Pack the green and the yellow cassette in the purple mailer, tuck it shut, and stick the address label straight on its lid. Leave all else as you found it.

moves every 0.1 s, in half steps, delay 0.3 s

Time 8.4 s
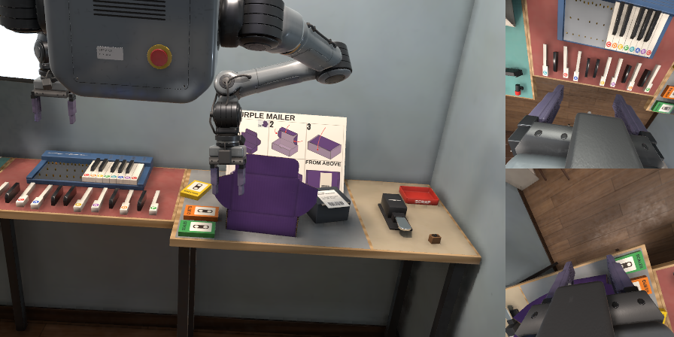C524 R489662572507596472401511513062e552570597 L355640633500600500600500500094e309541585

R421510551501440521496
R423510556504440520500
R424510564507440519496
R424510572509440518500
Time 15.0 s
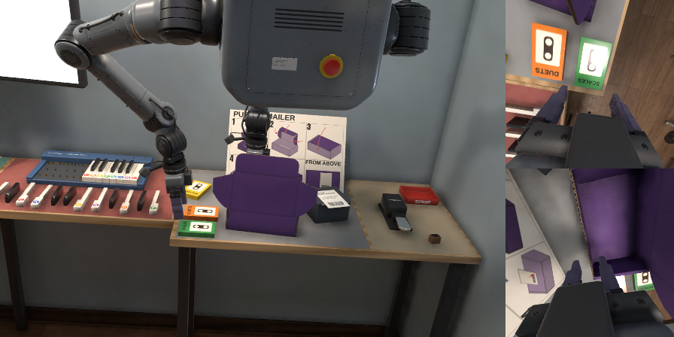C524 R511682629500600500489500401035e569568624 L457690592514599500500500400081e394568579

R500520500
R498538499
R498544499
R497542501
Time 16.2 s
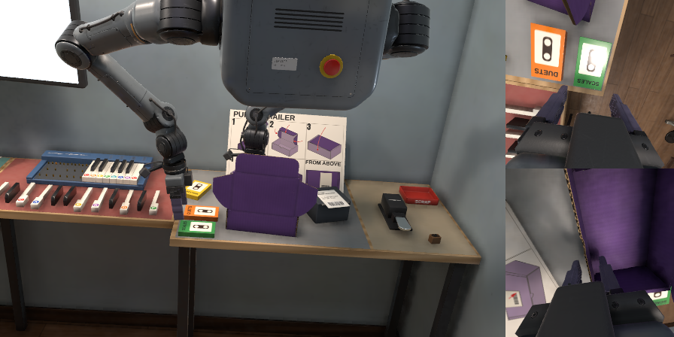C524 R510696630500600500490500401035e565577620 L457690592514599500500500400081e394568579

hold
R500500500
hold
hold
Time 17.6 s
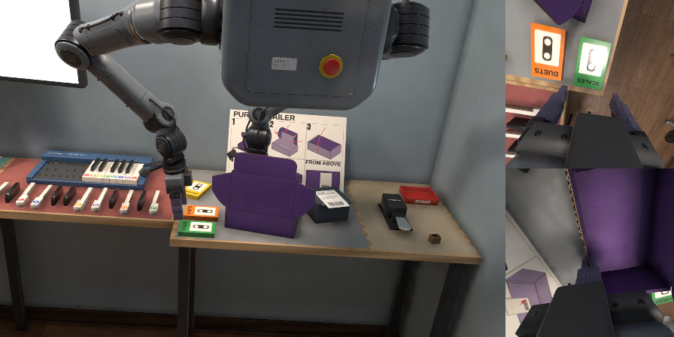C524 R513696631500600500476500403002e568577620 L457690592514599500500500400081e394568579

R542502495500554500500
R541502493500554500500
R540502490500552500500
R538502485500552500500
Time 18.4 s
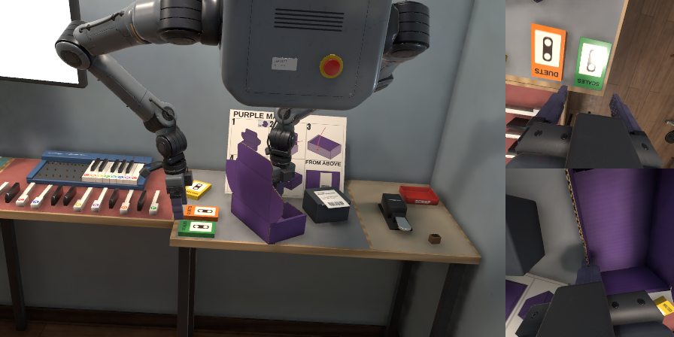C524 R533696629500600500410500456002e594583618 L457690592514599500500500400081e394568579

R523502471499554502500
R519502469499552502500e530512483
R514502467500552500500
R510502465498554499500
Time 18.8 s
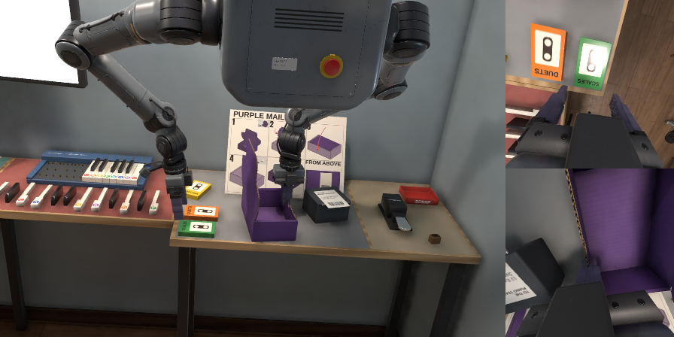C524 R540696624500600500400500495002e603587613 L457690592514599500500500400081e394568579

R507502461500554500500
R504502462500552500500
R497502463500552500500
R493500463500554500500
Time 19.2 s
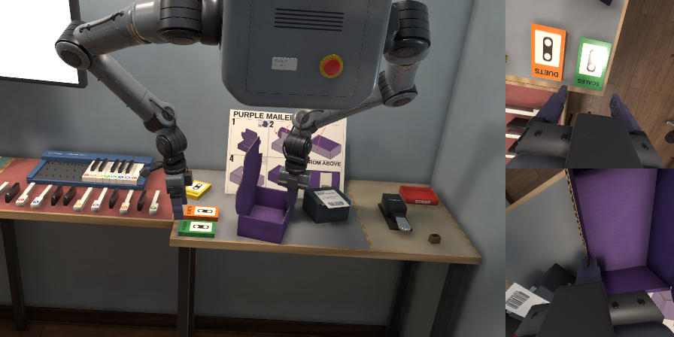C524 R543696618500600500405500531002e607589610 L457690592514599500500500400081e394568579

R489500462500554500500
R487502463500552500500
R480502466500552500500
R476500467500554500500
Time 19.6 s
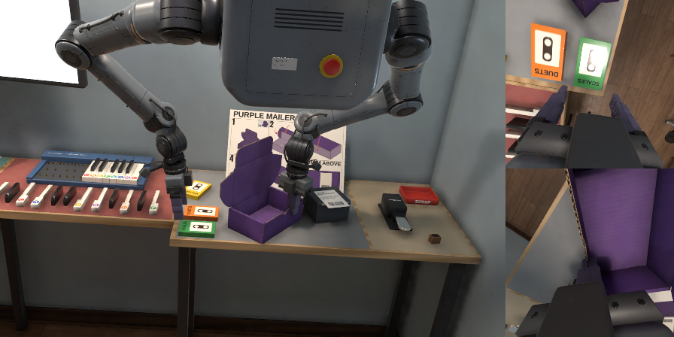C524 R543696608500600500429500571002e611596603 L457690592514599500500500400081e394568579

R472500469500552500500
R471502473500550500500
R473502478500542500500e482518487
R479500483500530500530
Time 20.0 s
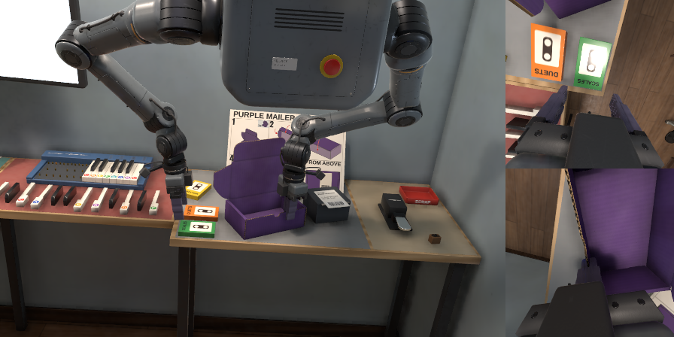C524 R539696601500600500459500591002e609600599 L457690592514599500500500400081e394568579

R489500490500516500500
hold
hold
hold
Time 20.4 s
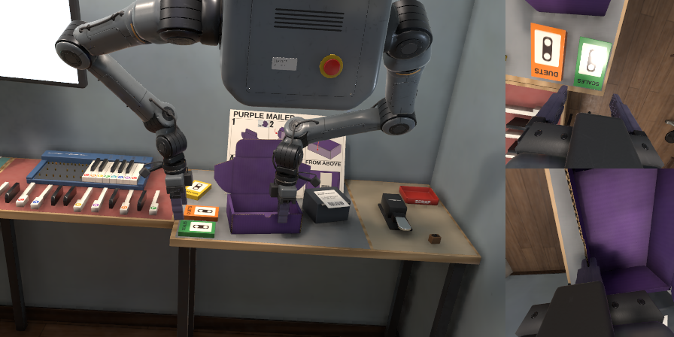C524 R533696596500600500490500600002e605605595 L457690592514599500500500400081e394568579

hold
hold
hold
R499476502 L522486501
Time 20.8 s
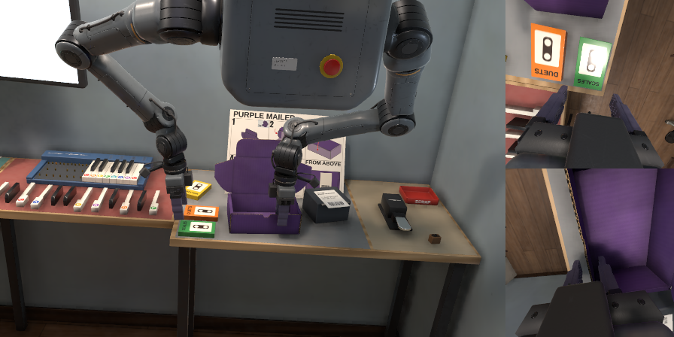C524 R533696596500600500491500600032e605605595 L457690592514599500500500400081e394568579

R503450504 L542478504
R517436515500500504500e526462534 L548494507
R533432524498500508500e549434552 L540516504
R550432539499500513500e575432533 L526518501
R560436546497500516500e598440502
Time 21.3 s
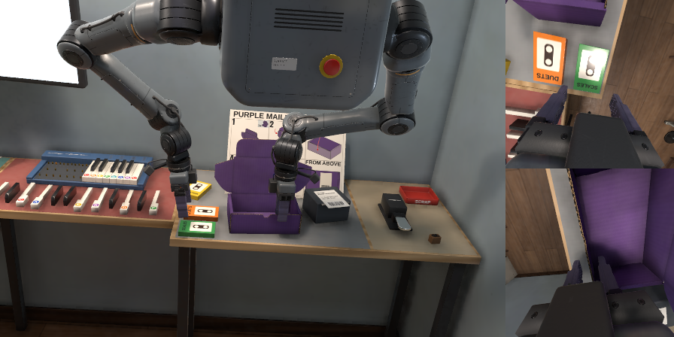C524 R533690596500600500491500600032e606604596 L461687592514599500500500400081e395568581

R563440550498500519500e605440483 L500500500
R561442558497500521500
R560444561497500525500
R555448566498500528497
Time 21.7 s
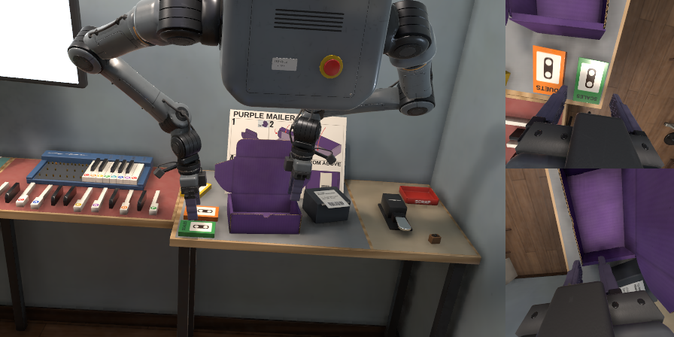C524 R545674605489599499491500600032e627587601 L467690593514599500500500400081e399572584

R545460570496500531497
R529474574496500538497
R512492563496502536500
R500504547499502530500
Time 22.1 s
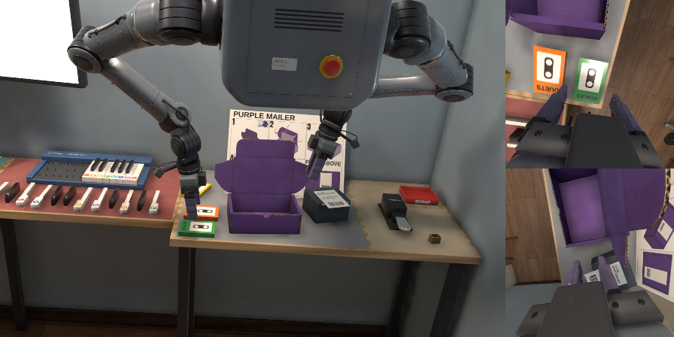C524 R556663617473596498491500600032e642577595 L467690593514599500500500400081e399572584

R494504526500500518500
hold
hold
hold
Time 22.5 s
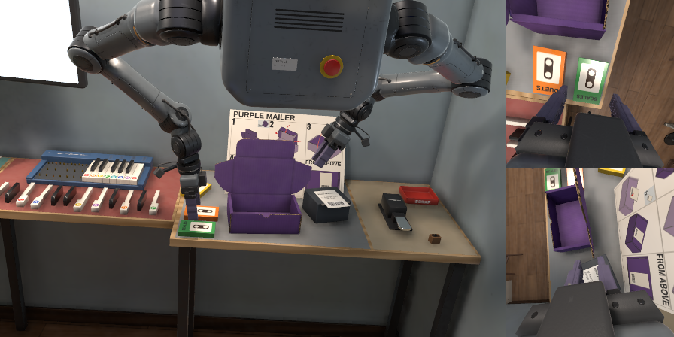C524 R560660632448585496492500600029e648574590 L467690593514599500500500400081e399572584

hold
L500526500
L500550500
L504556497
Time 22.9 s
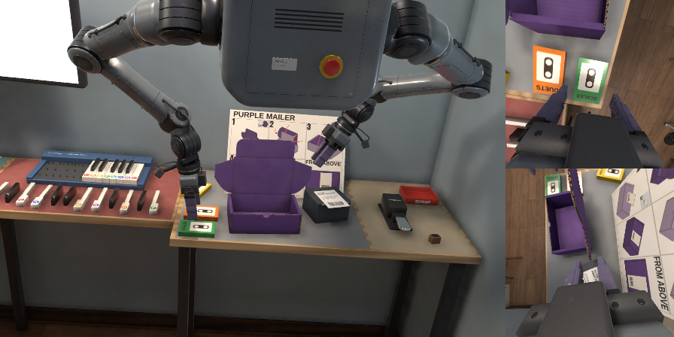C524 R560660632447585496491500600029e648574590 L467690593514599500500500400081e399572584

L501550498e523526507
L500544500
L499538502
L500522500
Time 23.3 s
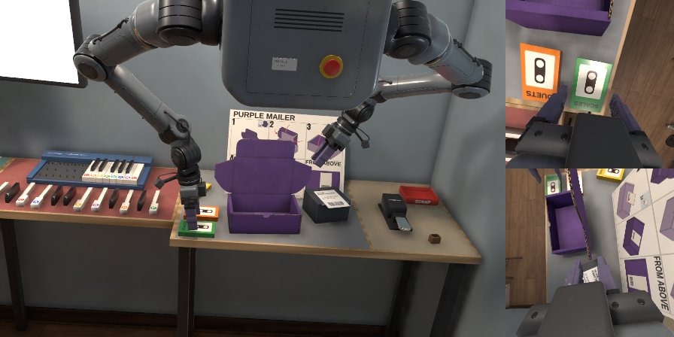C524 R560660632447585496491500600029e648574589 L467700593514599500500500400081e403577585

L500506500
hold
L500500500500500500475
hold
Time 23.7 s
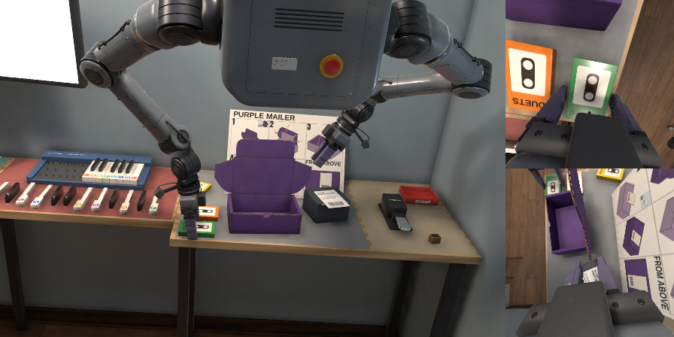C524 R560660632447585496491500600029e648574590 L467706593514599500500500400081e406581585

hold
hold
hold
hold
hold
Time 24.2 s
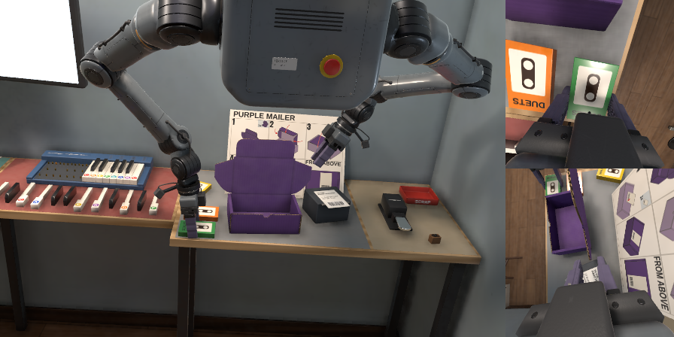C524 R560660632447585496491500600029e648574590 L467706593514599500500500400068e406581585

hold
L500472500
L502444501
L508434502500492500500
L523432498500480500500e486474502
L541438497500464500500e498488508
R500500500 L555446500500450500500e512504512
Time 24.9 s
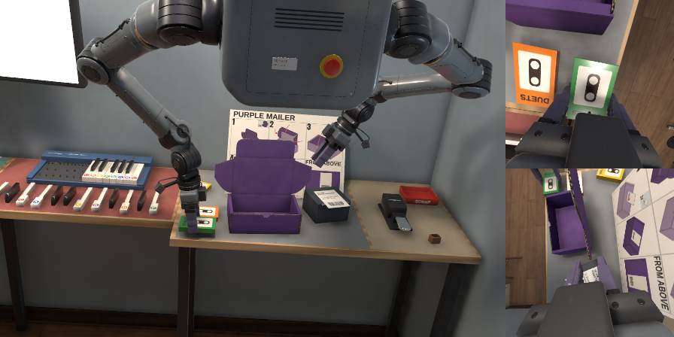C524 R560660632447585496491500600029e648574590 L468698593514599501501500400068e402576585

L564456499498446499500
L569462504498444499500
L569468508500444500500
L571474514500444500500
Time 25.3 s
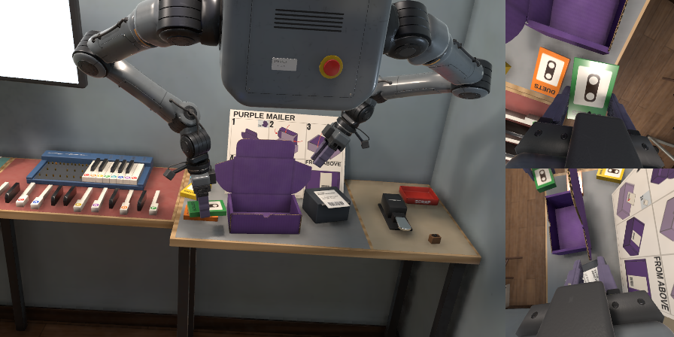C524 R560660632447585496491500600029e648574590 L477685592513599505531500405068e404576587

L572482516500444500500e574534535
L576488522499444502500e584534537
L580496527500444500500e594538531
L584502533500444500500e598536526
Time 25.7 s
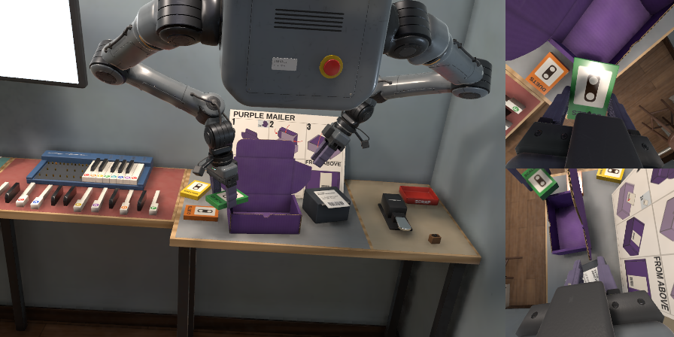C524 R559660632447585496491500600029e648574590 L493679595511599510568500427068e417583593

L581510534500446500500e598532517
L578514537500450500500
L573518537500450500500
L571518538500450500500
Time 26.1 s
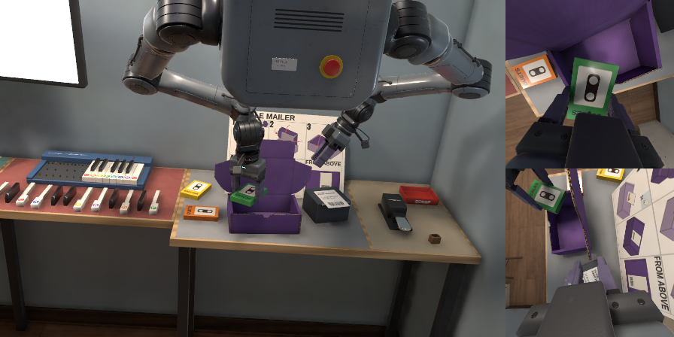C524 R560660632447585496491500600029e648574590 L508678600506599512590500457068e432589598

L561516531500458500500
L544512523503470499500
L522506510503484499500
hold
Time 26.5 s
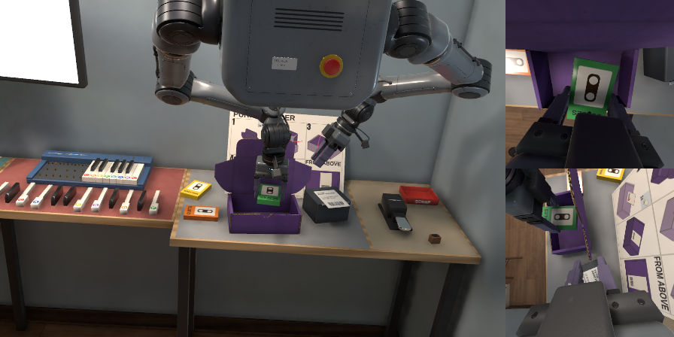C524 R560660632447585496491500600029e648574590 L527682609500599513600500498068e457596599

hold
hold
hold
hold
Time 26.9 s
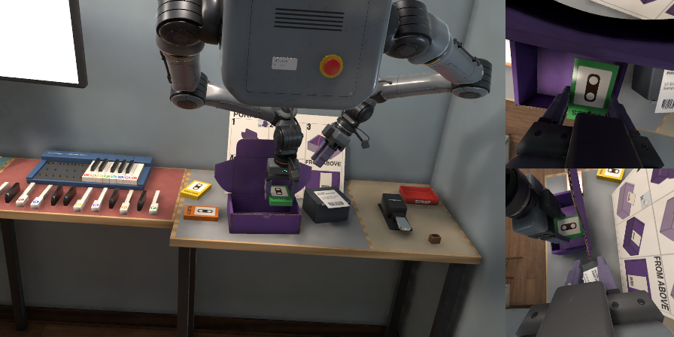C524 R560660632447585496491500600029e648574590 L531683611499599514600500509068e460597598

L501524503
L503548504
L502558501e507522481
L500560500500500500500e504524478
L500556500
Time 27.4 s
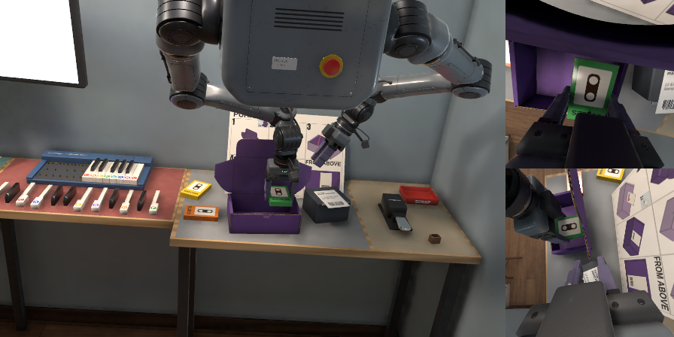C524 R559660632447585496491500600029e648574590 L531686611499599514600500509068e460597598

L501548498
L501538498
L500528500500500500510
L499514502500500500507
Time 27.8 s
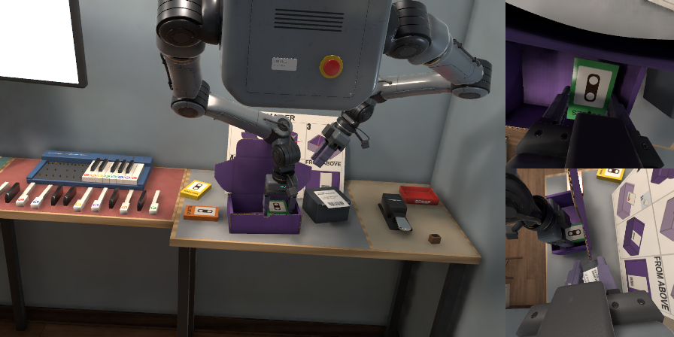C524 R559660632447585496491500600029e648574590 L531699612498599514600501509068e462602594

L500504500
hold
hold
hold
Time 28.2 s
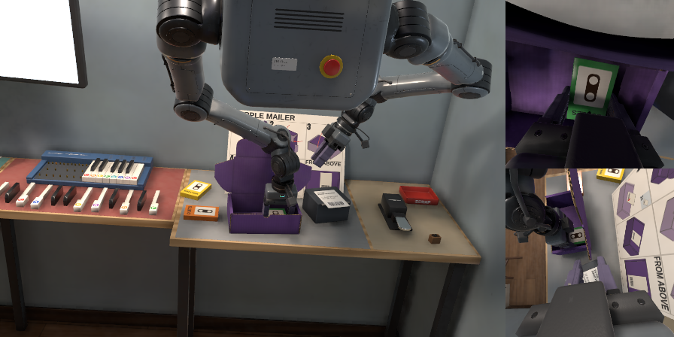C524 R560660632447585496491500600029e648574590 L532705612498599514600500509068e464603592

hold
hold
hold
hold
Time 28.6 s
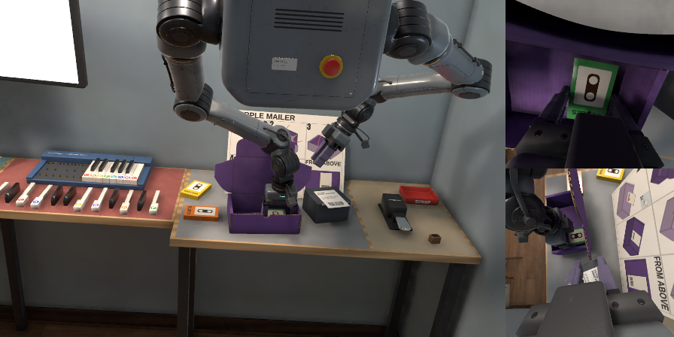C524 R560660632447585496491500600029e648574590 L532705611498599514600500509075e464603592

L500476500
L500450500
L499432502e482486516
L495424502500500500500e483482518
L476428500500502500500
L449442496500504500500
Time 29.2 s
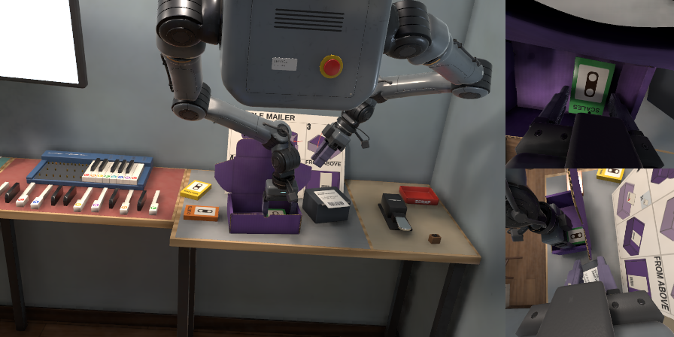C524 R560660632447585496491500600029e648574590 L532700611499599514600500509075e462603593

L419464493499506502500
L400482493499510502500
L391488493499510502500e393478487
L390490495500510500503e393470483
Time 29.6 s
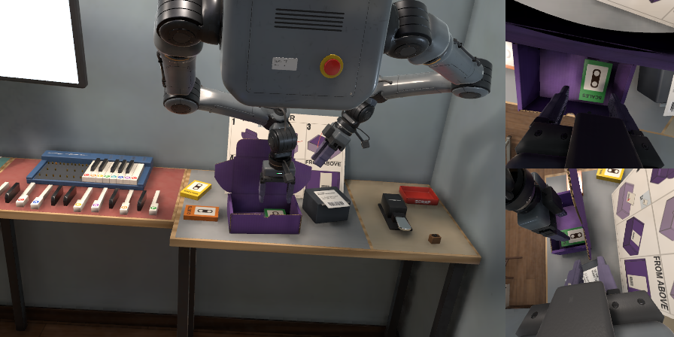C524 R560660632447585496491500600029e648574590 L526684611500599514600499507075e454599596

L394492501500512500500e394466477
L394494505500512500500e400462468
L394496514500512500500
L396498524500514500500
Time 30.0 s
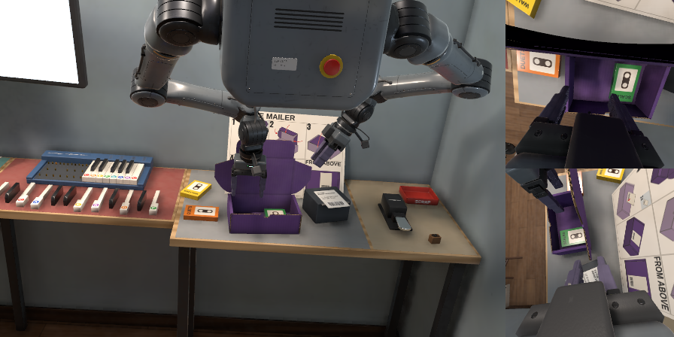C524 R560660632447585496491500600029e648574589 L503681610500599514600500500075e431595593

L402502538498516499500
L411506553500518500500
L428512572500518500500
L447518585500518500500e500480518
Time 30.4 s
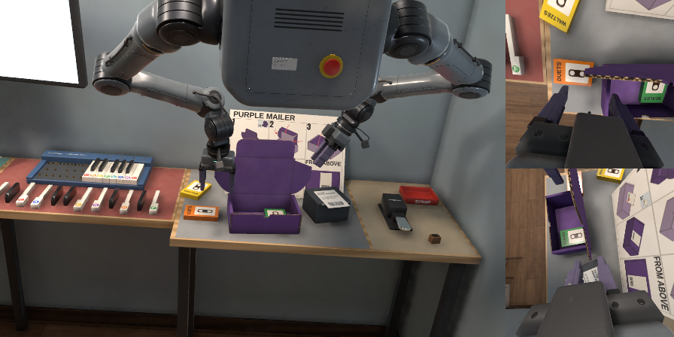C524 R559660632447585496491500600029e648574590 L480680613501599514599500489078e410586585

L468522596500516500500e523490535
L484524601500516500503e541500544
L499526597500516500500e551506546
L503524588502514501500e556508546
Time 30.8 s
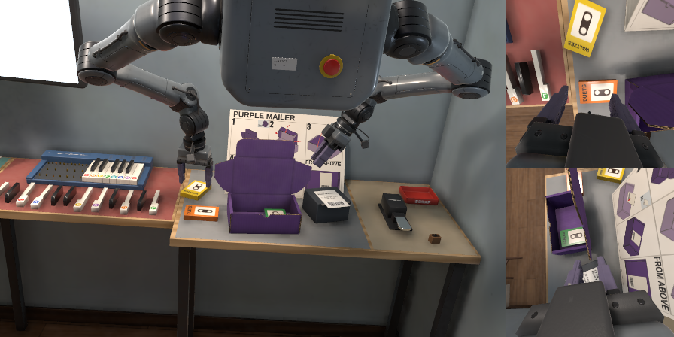C524 R560660632447585496491500600029e648574589 L462683630504599513597500474078e405579586

L503518568502510501500
L503512546500506500503
L502506523
hold
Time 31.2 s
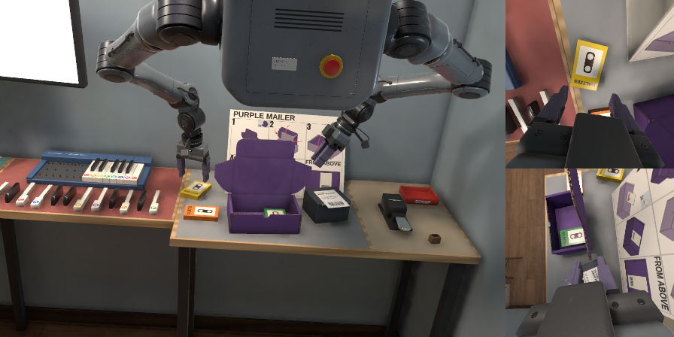C524 R560660632447585496491500600029e648574590 L462688649505599513593500465078e414580594

hold
hold
L500500500
hold
